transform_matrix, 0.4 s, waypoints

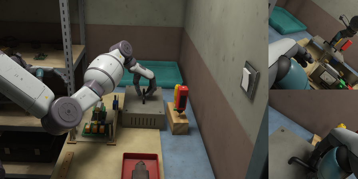R 781 -242 929, 1 0 -100, 82 -57 0, 16, tips 21 39 153, 34 75 155, 9 75 154. L 417 44 936, 7 -92 -39, -100 -7 0, 105, tips 21 5 153, 30 -121 155, 6 -121 154. Base. Camera 76 -1203 1549, 50 74 -45, 84 -54 3
right matrix: 0.566 0.824 0.006 0.781 0.824 -0.566 0.004 -0.242 0.006 0.003 -1.000 0.929; gripper: 0.016; thumb: 0.021 0.039 0.153; index: 0.034 0.075 0.155; middle: 0.009 0.075 0.154
left matrix: 0.029 -0.997 0.066 0.417 -0.390 -0.072 -0.918 0.044 0.920 0.001 -0.391 0.936; gripper: 0.105; thumb: 0.021 0.005 0.153; index: 0.030 -0.121 0.155; middle: 0.006 -0.121 0.154
base: 0.000 0.000 0.000

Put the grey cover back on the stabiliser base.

right gripper: 0.008; thumb: 0.022 0.046 0.153; index: 0.034 0.073 0.154; middle: 0.009 0.074 0.154
